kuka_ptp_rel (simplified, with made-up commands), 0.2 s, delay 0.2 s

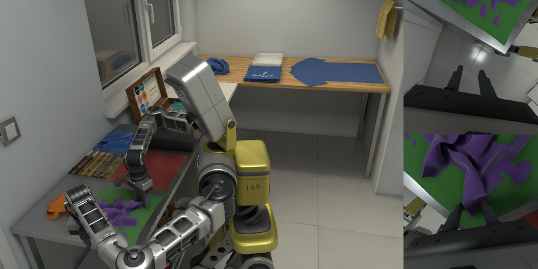R joints 91 33 -97 119 88 -84 37, 352 -85 72, -1 0 -100, 74 -67 0, 45. L joints 87 51 -77 103 94 -96 -38, 443 210 146, 0 -11 -99, -100 1 0, 36. Torso joints 356. Base. Camera 52 1007 959, 4 -88 -48, -100 -1 -5

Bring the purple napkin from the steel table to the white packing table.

R: PTP_REL {A1 -0.05, A2 0.01, A3 -0.02, A4 0.06, A5 -0.09, A6 0.03, A7 0.06}
L: PTP_REL {A1 -0.03, A2 0.05, A3 -0.02, A4 0.10, A5 -0.03, A6 0.06, A7 0.04}
